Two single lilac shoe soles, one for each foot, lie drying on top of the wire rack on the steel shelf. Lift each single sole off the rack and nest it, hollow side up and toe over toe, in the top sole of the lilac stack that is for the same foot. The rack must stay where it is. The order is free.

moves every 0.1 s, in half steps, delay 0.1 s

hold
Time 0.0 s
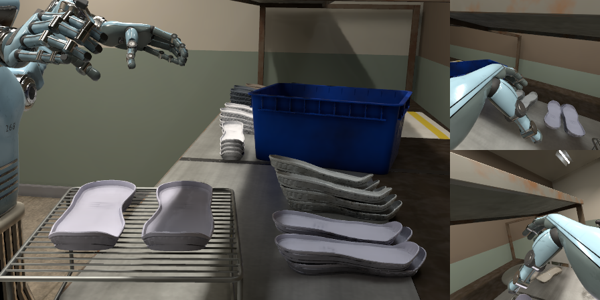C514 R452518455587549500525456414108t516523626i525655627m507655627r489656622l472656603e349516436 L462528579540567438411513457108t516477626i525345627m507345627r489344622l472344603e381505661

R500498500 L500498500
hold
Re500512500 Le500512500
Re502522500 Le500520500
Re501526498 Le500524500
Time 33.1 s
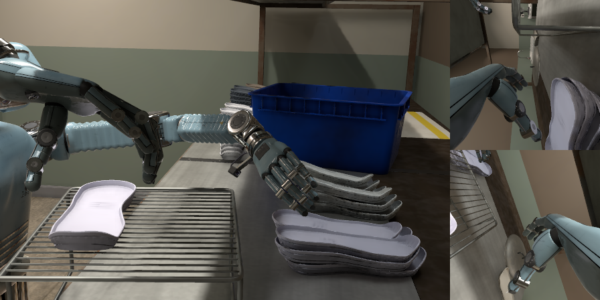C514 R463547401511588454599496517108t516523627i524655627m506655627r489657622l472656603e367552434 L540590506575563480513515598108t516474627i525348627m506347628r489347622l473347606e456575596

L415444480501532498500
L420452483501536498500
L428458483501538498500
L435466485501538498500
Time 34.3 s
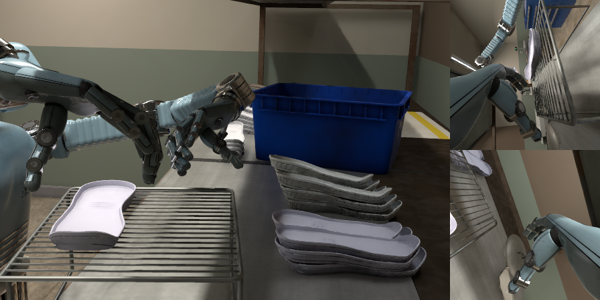C514 R463548401511588454599496517108t516523627i524655627m506655627r489657622l472656603e367552434 L494569494542559431581510558108t516474627i525348627m506347628r489347622l473347606e455568591

L436492485499538496500
L432494484499538496500
L429496480499538496500
L426494475498538499500
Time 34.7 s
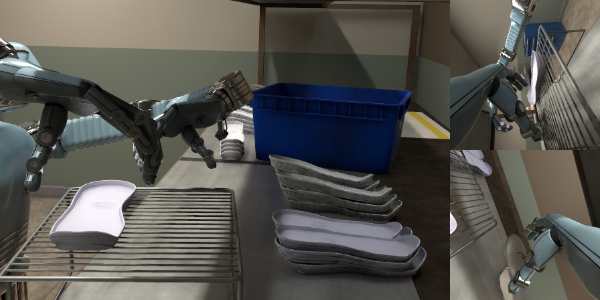C514 R463548401511588454599496517108t516523627i524655627m506655627r489657622l472656603e367552434 L479568491524557422594507533108t516474627i525348627m506347628r489347622l473347606e453566581

L421494470498538499500
L417492463498534499500
L417490457498528499500
L428496458500518498500
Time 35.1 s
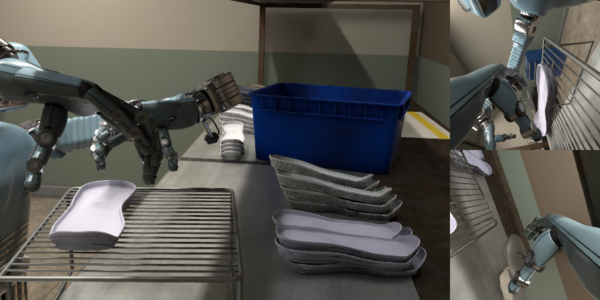C514 R463548401511588454599496517108t516523627i524655627m506655627r489657622l472656603e367552434 L458566482501556417600506505108t516474627i525348627m506347628r489347622l473347606e447564565

L442502465
L466504480
L488502495
hold
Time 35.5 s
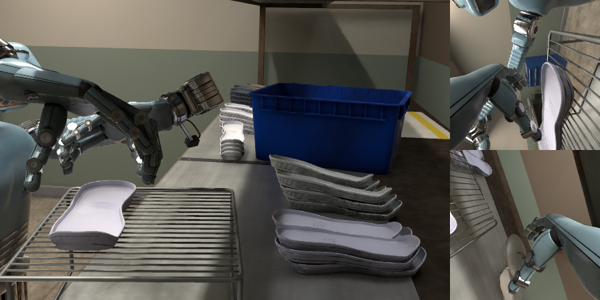C514 R463548401511588454599496517108t516523627i524655627m506655627r489657622l472656603e367552434 L450566476499556417600505502108t516474627i525348627m506347628r489347622l473347606e448565565

hold
hold
hold
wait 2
L500524500t500503500i500497500m500497500r500497500l499497497
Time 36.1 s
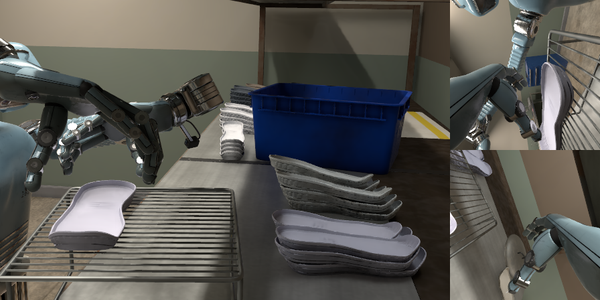C514 R463548401511588454599496517108t516523627i524655627m506655627r489657622l472656603e367552434 L450567476499556417600506502108t516474627i525348627m506347628r489347622l473347606e448565566

L500548500
L502550500
L500540502
L499532502
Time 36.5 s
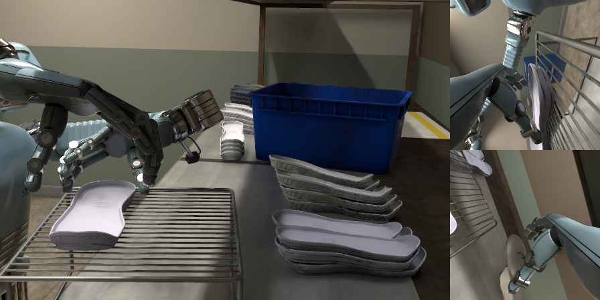C514 R463548401511588454599496517108t516523627i524655627m506655627r489657622l472656603e367552434 L450577476499556417600506502108t516477627i525345627m506345628r489344623l473348606e451572569

L500524502
L500518500
L500514500
L499508502
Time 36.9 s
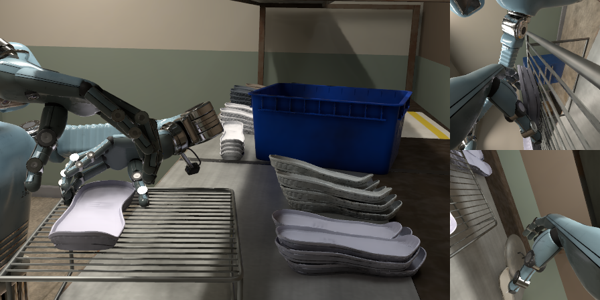C514 R463548401511588454599496517108t516523627i524655627m506655627r489657622l472656603e367552434 L450581476499556417600505502108t516477627i525345627m506345628r489344623l473348606e451575570

hold
hold
hold
Lm500505500r500505500l500504500
L500500500
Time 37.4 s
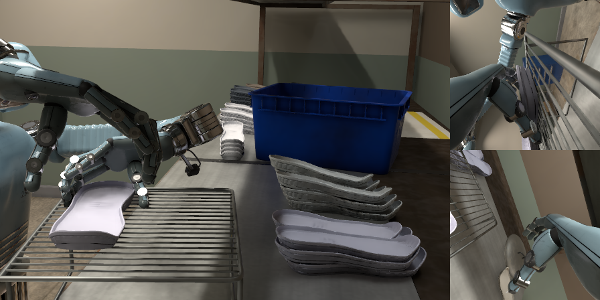C514 R462548401511588454599496517108t516523627i524655627m506655627r489657622l472656603e367552434 L450581476499556417600505502108t516477627i525345627m506345628r489345623l473348606e451575570

Lr500505500
Lm500505500r500505500l499503499
Lr500505500l499504500
Lm500500499r500505500l500504500
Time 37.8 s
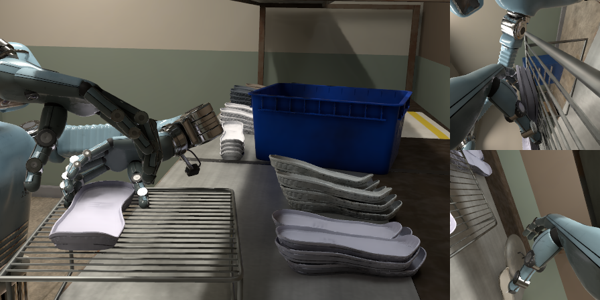C514 R462548401511588454599496517108t516523627i524655627m506655627r489657622l472656603e367552434 L450581476499556417600505502108t516477627i525345627m506351627r489352622l473354607e451575570

Lt500496501i500503501m500500501r500499500l500495500
Lt500491502i500507503m500502501r500498500
Lt500488502i500509503m500505501
hold
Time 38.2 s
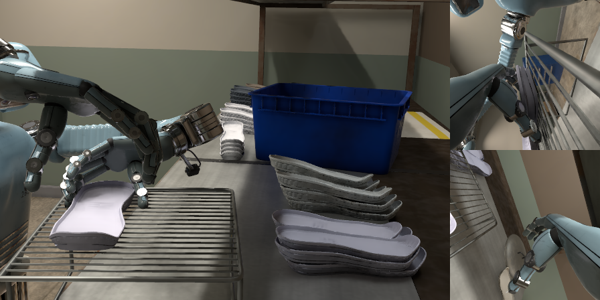C514 R463548401511588454599496517108t516523627i524655627m506655627r489657622l472656603e367552434 L450581476499556417600505502108t516474627i525347628m506351628r489353622l472351606e451575570

Lt501490500i500510501m500509500r500505500l500505500
Lt501492500m500509500
Lt501493499m500509500r500505500l500504499
Lt501494500i500504500m500509500r500503500l500502499
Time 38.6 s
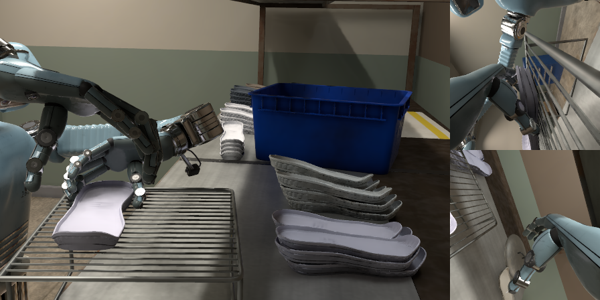C514 R463548401511588454599496517108t516523627i524655627m506655627r489657622l472656603e367552434 L450581476499556417600505502092t516465628i525357629m506355627r489357622l472355607e451575570

Lt501492499
Lm500510501
hold
hold
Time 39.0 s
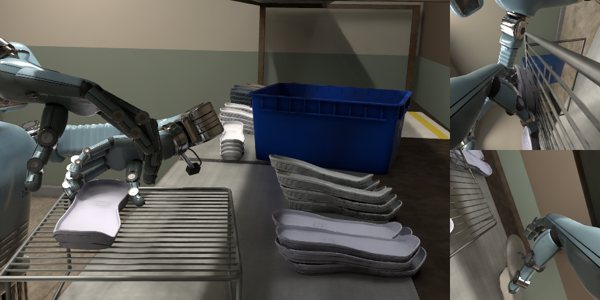C514 R463548401511588454599496517108t516523627i524655627m506655627r489657622l472656603e367552434 L450581476499556417600505502096t515467626i525356628m506354627r489359622l472357606e451574570

hold
hold
hold
Lt502495501
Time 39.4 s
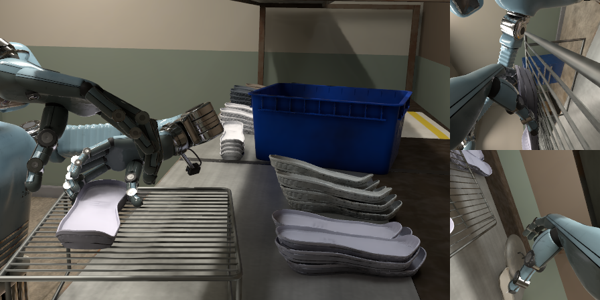C514 R463548401511588454599496517108t516523627i524655627m506655627r489657622l472656603e367552434 L450581476499556417600505502091t515464627i525358629m506356628r489359622l472357606e451575570

Lt502495501
Li499502500
Lm500507500
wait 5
L499490502
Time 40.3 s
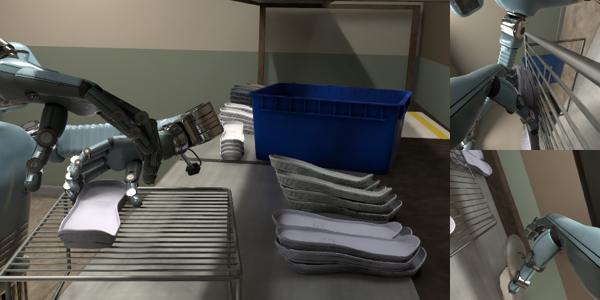C514 R463548401511588454599496517108t516523627i524655627m506655627r489657622l472656603e367552434 L450581476499556417600505502088t516464627i524359629m506358628r489359622l472357606e451575570

L501476506
L510466514t500494503i500505500m500511500r500505500l500505500
L519462528t499492503
L534464545498496500500t499492500i501504500
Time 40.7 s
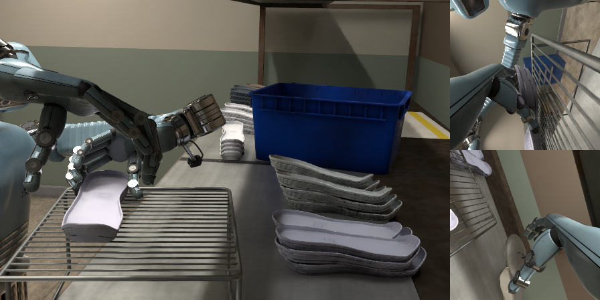C514 R462548401511588454599496517108t516523627i524655627m506655627r489657622l472656603e366552434 L452576478499556417600505502084t517461629i524362628m506359628r489362622l473360606e451572570

L547468558498492500500t499494499
R499500502 L564476567500484502500i500503501
L573482569500476502500i500503501
L575488562500468500500
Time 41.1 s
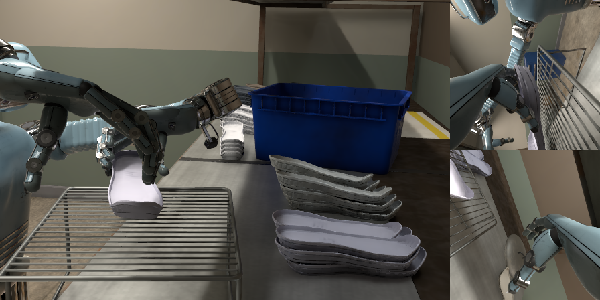C514 R462548401511588454599496517108t516523627i524655627m506655627r489657622l472656603e366552434 L464570491506556417599506511082t516460628i524363628m506361628r489364622l473362606e453569577

L578490555498464500500
L576494549498464500500
R500498500 L572498542500464500500e502496559
L569500537500464500500
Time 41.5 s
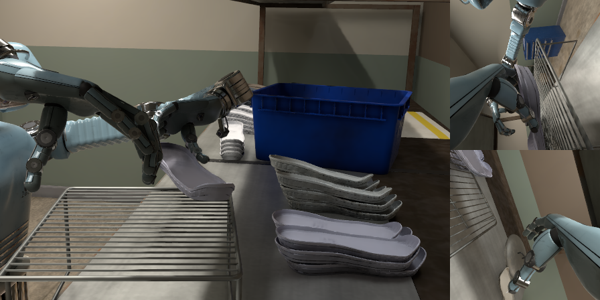C514 R463548401511588454599496517108t516523627i524655627m506655627r489657622l472656603e367552434 L484568504530556423591507541082t516460628i524363628m506361628r489364622l473362606e455569596

L566500535498462500500t500492501i500505500m500510500r500503500l500502500
L566504535498462500500
L564508534498464500500
L562510532498464500500
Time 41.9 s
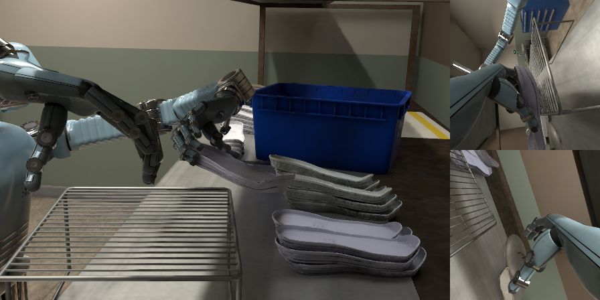C514 R463547401511588454599496517108t516523627i524655627m506655627r489657622l472656603e367552434 L498569511548556433578507562080t516460628i524364628m507361628r489367622l473364606e455569604

L564514534498464500500
L563516536498464499500
L563520536500464498500
L565524537500464500500
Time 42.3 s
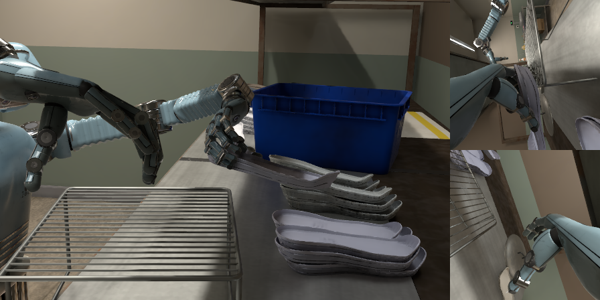C514 R463548401511588454599496517108t516523627i524655627m506655627r489657622l472656603e367552434 L513573519565555448558508581078t517458628i524365628m507363628r489367622l473364606e454571614

L570528540498464500500t499493500i500505501m500509500r500501500l500501500
L575536545498464499500
L578542547500468498500
L578546549500474498500
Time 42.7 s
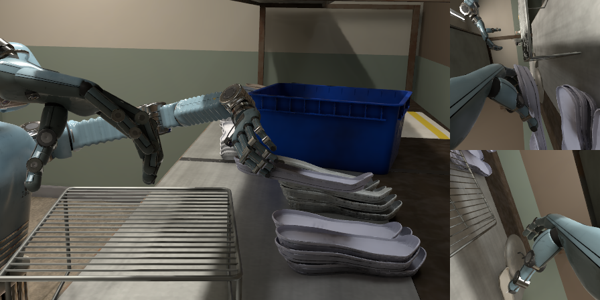C514 R463548401511588454599496517108t516523627i524655627m506655627r489657622l472656603e367552434 L530580529576555467534509594078t516458628i524365628m507363628r489367622l473365606e452573620

L576550547500478500500
L568552543500486498500
L556554536500494498500t500492501i500506501m500510500r500502500l500502500
L539552525
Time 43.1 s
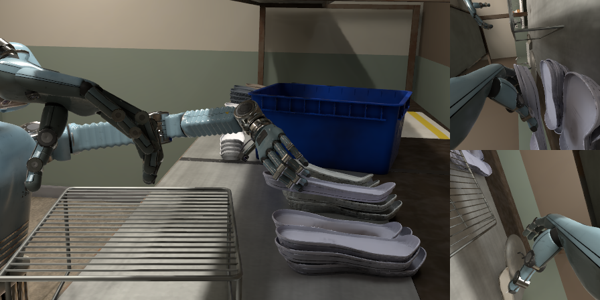C514 R463547401511588454599496517108t516523627i524655627m506655627r489657622l472656603e367552434 L546591539580555477521509597078t516458628i524365628m507363628r489368622l473365606e454579617

L522546515500498500500
L510526506
hold
hold
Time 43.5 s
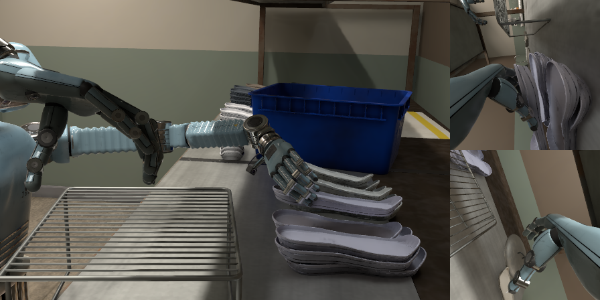C514 R463548401511588454599496517108t516523627i524655627m506655627r489657622l472656603e367552434 L551599542580555478520510597076t516457628i524366629m507364628r489369622l473367606e455584612

hold
hold
hold
L499516502507508494500
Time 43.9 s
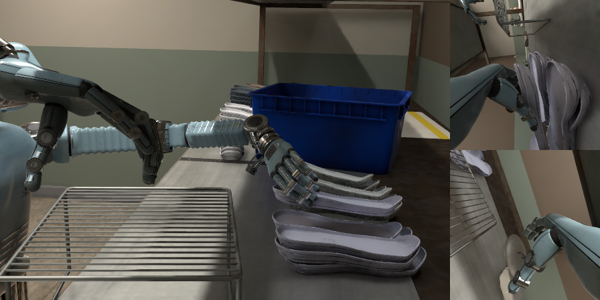C514 R463548401511588454599496517108t516523627i524655627m506655627r489657622l472656603e367552434 L551599542580555478520509598076t516457628i524366629m507364628r489369622l473367606e455584612

L499534502512514489500
L500538500510512491500
L500530502509508494500
L500522502
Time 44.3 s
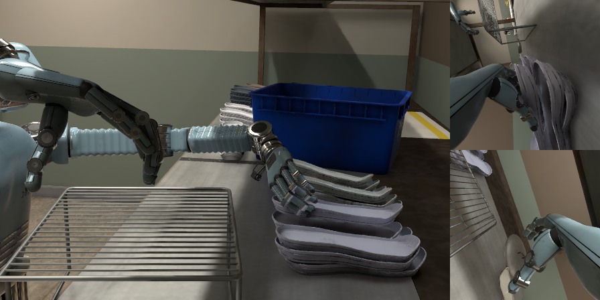C514 R463548401511588454599496517108t516523627i524655627m506655627r489657622l472656603e367552434 L551607542582552475529500596076t516457628i524366629m507364628r489369622l473367606e456586606

L502518500502502500500
L502514501
L502510500
hold
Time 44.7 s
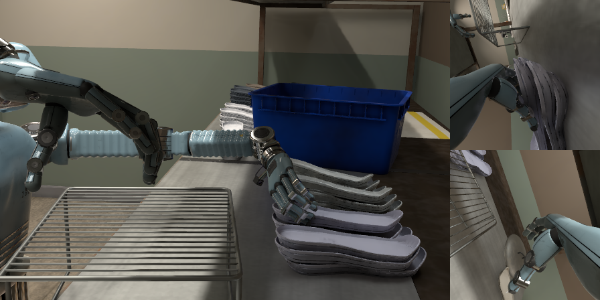C514 R463548401511588454599496517108t516523627i524655627m506655627r489657622l472656603e367552434 L551610542582552475530499595076t516457628i524366629m507364628r489369622l473367606e456586604

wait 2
Lt500496500i500503500m500504500
Lt501500500i500500501m500500501
Lt500502500i500498500m500498500r500498500l500498500
Lt500504500i500496500m500496500r500495500l500495500
